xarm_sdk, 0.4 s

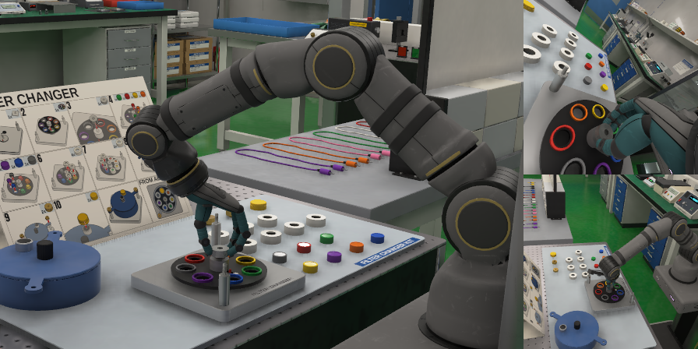R 476 32 78, 0 -1 -100, -61 -79 0, 21, tips 13 23 104, 20 57 105, 5 56 105. Base. Camera -357 995 537, 60 -76 -26, -78 -63 4
arm.set_servo_cartesian([475.7, 32.0, 78.1, 179.7, -0.2, -37.9])
arm.set_gripper_position(219)
arm.move_thumb(12.6, 22.9, 104.3)
arm.move_index(20.2, 56.7, 105.0)
arm.move_middle(5.1, 55.9, 105.3)
base.move(0.0, 0.0, 0.0)

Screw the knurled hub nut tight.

arm.set_servo_cartesian([477.4, 30.9, 78.8, 179.7, -0.2, -6.1])
arm.set_gripper_position(254)
arm.move_thumb(12.4, 20.6, 104.6)
arm.move_index(20.1, 58.9, 105.3)
arm.move_middle(5.1, 58.1, 105.7)
base.move(0.0, 0.1, 0.0)
